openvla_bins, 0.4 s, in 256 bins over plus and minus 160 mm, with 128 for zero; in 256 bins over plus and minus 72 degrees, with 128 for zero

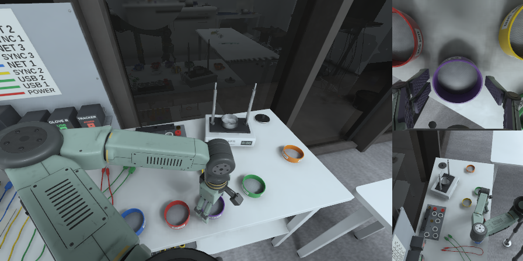R 55 248 571, 0 75 67, 65 -51 57, 97. Base. Head -12 42. Camera 1355, 0 -74 -67

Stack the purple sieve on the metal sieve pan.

128 128 128 128 128 128 161 128 128 128 128 128
